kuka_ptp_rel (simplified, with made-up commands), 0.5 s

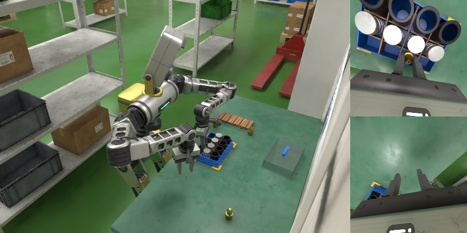R joints 120 56 -111 127 -75 83 -72, 341 -200 142, 0 0 -100, -65 -76 0, 44. L joints 79 37 -88 137 73 -96 -71, 294 102 55, 14 2 -99, 16 -99 0, 21. Torso joints 391. Base. Camera 758 -1018 1059, -41 71 -57, 86 51 1

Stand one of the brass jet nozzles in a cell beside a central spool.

L: PTP_REL {A1 -0.10, A2 0.04, A3 -0.13, A4 -0.05, A5 -0.16, A6 0.07, A7 -0.03}
L: GRIP(38.2)
